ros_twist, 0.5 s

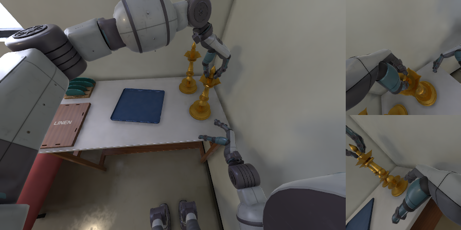R 438 -248 90, 74 57 -35, 58 -81 -8, 119, tips 21 -14 152, 30 130 154, 6 130 155. L 627 -261 305, 1 0 -100, 15 99 1, 17, tips 22 -37 152, 34 -75 155, 9 -75 155. Camera 177 -10 650, 56 -8 -82, -13 -99 0

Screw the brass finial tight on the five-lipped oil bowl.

right_twist: {linear: {x: 0.000, y: 0.000, z: 0.000}, angular: {x: 0.00, y: 0.00, z: 0.00}}
right_gripper: {position: 0.119}
right_thumb: {thumb_x: 0.000, thumb_y: 0.000, thumb_z: 0.000}
right_index: {index_x: 0.000, index_y: 0.000, index_z: 0.000}
right_middle: {middle_x: 0.000, middle_y: 0.000, middle_z: 0.000}
left_twist: {linear: {x: 0.001, y: 0.001, z: 0.000}, angular: {x: 0.00, y: 0.00, z: 0.25}}
left_gripper: {position: 0.022}
left_thumb: {thumb_x: 0.001, thumb_y: 0.031, thumb_z: 0.007}
left_index: {index_x: 0.004, index_y: -0.017, index_z: 0.003}
left_middle: {middle_x: 0.001, middle_y: -0.022, middle_z: 0.006}
